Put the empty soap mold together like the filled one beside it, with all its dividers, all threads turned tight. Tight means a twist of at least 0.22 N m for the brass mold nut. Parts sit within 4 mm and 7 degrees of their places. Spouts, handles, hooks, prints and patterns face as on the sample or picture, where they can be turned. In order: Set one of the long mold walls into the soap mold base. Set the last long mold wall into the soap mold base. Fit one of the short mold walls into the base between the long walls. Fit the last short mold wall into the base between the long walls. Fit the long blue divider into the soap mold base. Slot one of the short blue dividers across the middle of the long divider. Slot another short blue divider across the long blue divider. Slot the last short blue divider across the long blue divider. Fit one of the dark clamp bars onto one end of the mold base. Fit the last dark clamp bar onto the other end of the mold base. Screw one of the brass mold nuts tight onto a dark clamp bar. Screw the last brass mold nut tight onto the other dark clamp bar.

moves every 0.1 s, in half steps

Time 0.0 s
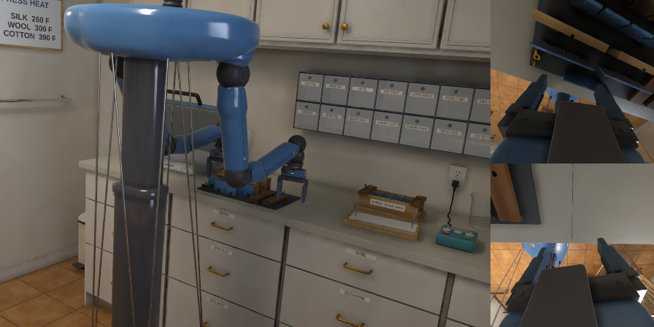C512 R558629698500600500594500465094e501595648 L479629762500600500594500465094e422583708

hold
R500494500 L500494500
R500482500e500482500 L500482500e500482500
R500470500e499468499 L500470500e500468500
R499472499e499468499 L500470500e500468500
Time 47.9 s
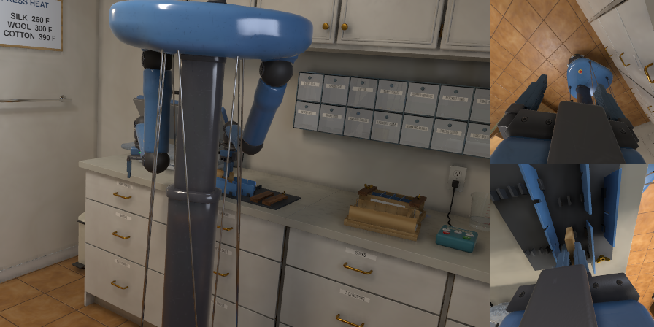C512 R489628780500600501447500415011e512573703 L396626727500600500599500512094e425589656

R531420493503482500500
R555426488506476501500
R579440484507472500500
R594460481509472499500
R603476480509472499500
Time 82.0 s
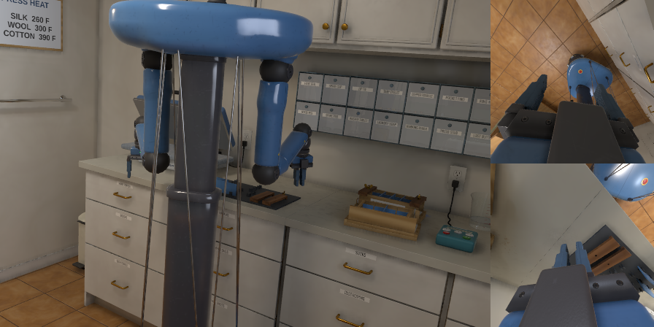C512 R565618721505600508406508466016e526590651 L396626727500600500599500512094e425589656

R404502548501474502500
R402502549500474503500
R402502549501474504500
R401504547501474504500
R401506547500474503500
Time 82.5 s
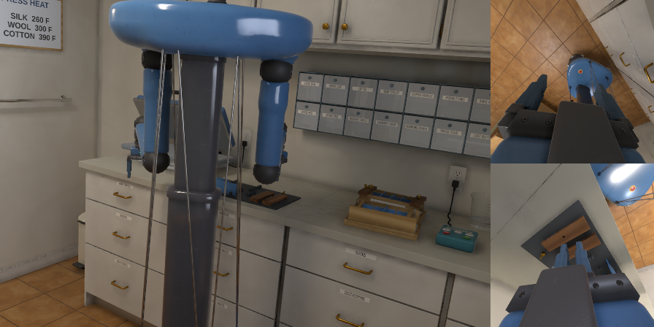C512 R538618733502600509417506444016e527590655 L396626727500600500599500512094e425589656

R402506549500476503500
R403506546500476503500
R403508546498474501500
R403512546497474500500
R407516545494476499500
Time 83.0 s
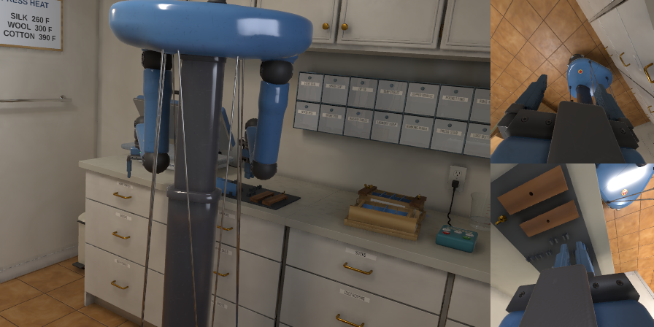C512 R511620746500600507433505426016e524589667 L396626727500600500599500512094e425589656

R414518541493478500500
R430522532493480500500
R448524524493484500500
R469522515496490501500
R485518506497494500500
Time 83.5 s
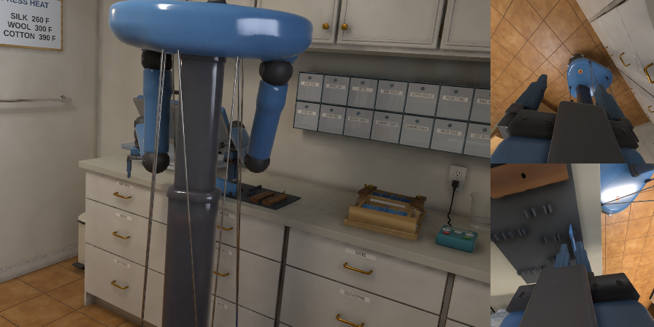C512 R494626754500600500446500416016e518586679 L396626727500600500599500512094e425589656

R494512502
hold
hold
hold
R501512502
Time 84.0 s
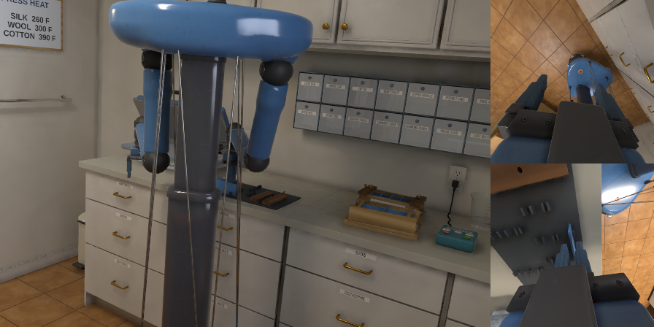C512 R493628754500600500447500415016e518586680 L396626727500600500599500512094e425589656

R503524500
R502530499
R500530500
R500524500
R500518500
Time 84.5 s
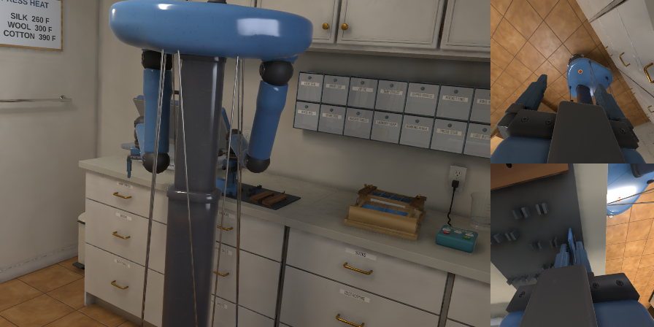C512 R494636754500600500447500415016e518586679 L396626727500600500599500512094e425589656

hold
R500502500
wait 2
R499500498500500500484
hold
R500498500
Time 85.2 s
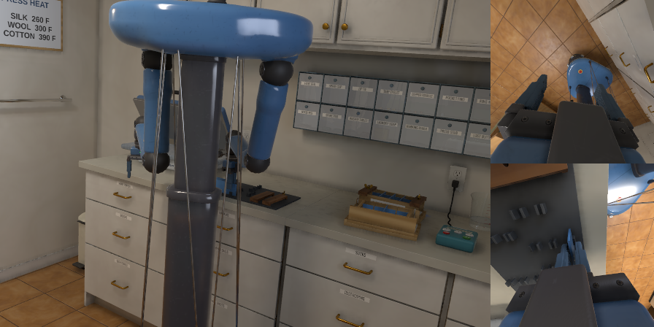C512 R494637754500600500447500415007e518586678 L396626727500600500599500512094e425589656

hold
hold
hold
R500492500
R500480500
R502466499
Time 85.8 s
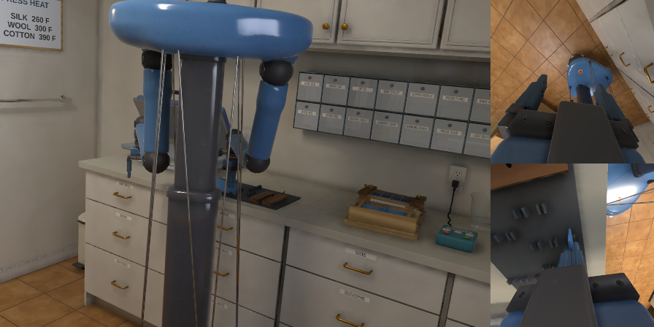C512 R494635754500600500447500415003e518586679 L396626727500600500599500512094e425589656

R503454500501502502500
R516444501504506502500
R539436500509512503500
R566440500514518502500
R588454500511522502500
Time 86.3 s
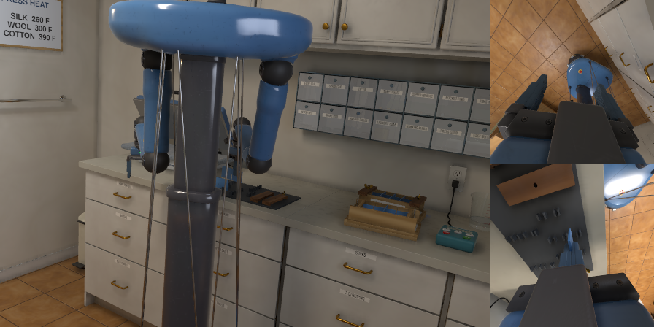C512 R502619754498600507440505420003e521587676 L396626727500600500599500512094e425589656

R601470498506522501500
R607484496503522498500
R607492496500524497500
R607498496500524497500
R609500495500524497500
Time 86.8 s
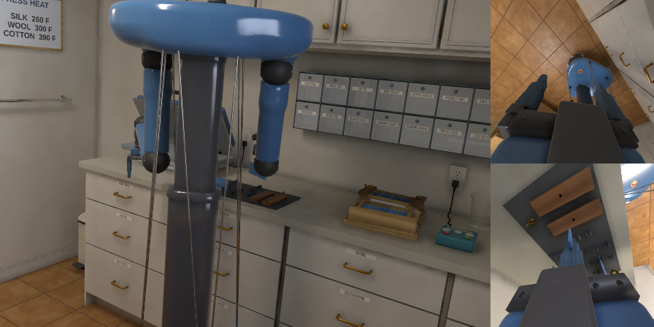C512 R531615753500599511424507436003e528588674 L396626727500600500599500512094e425589656

R609500492499522498500
R608500488499522498500
R609502485499524498500
R608500483499524498500
R607500482499522498500
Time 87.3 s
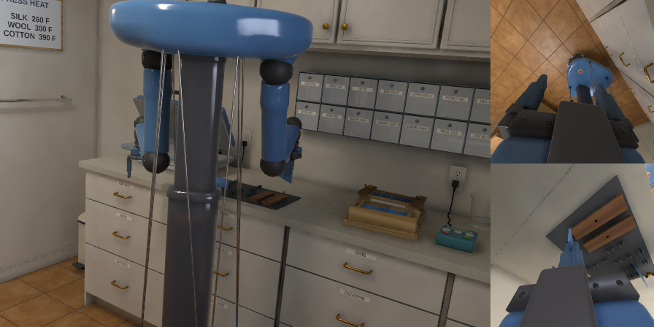C512 R561615750503600509411507454003e535587675 L396626727500600500599500512094e425589656

R606500477499522498500
R607500474499524498500
R605500468497524500500
R601500463497522500500
R601498459497522500500
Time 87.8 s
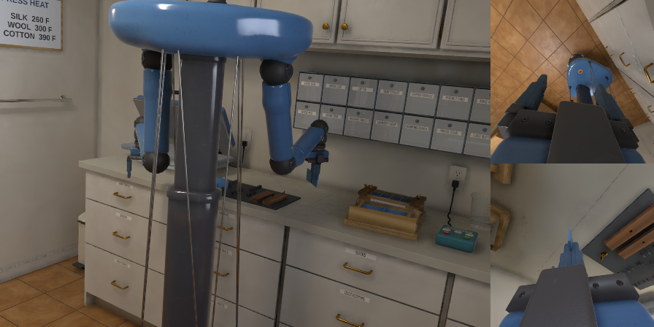C512 R590615742504600507404506474003e544585677 L396626727500600500599500512094e425589656

R598500456496522501500
R595500451497524502500
R592498446497524502500
R590498440497522502500
R585500433497522502500
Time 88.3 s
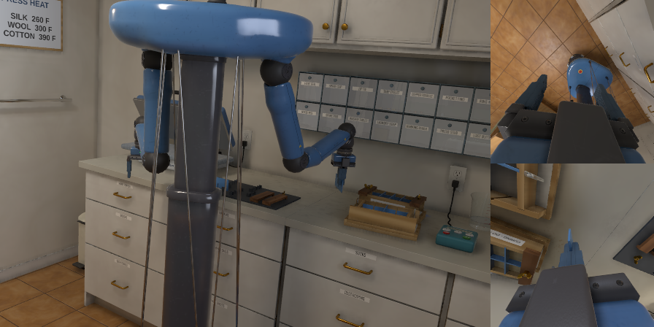C512 R616615727503600503400503496003e556582677 L396626727500600500599500512094e425589656

R579500428497522502500
R574498424497522502500
R570498419497524502500
R565500415497524502500
R564498414498522501500
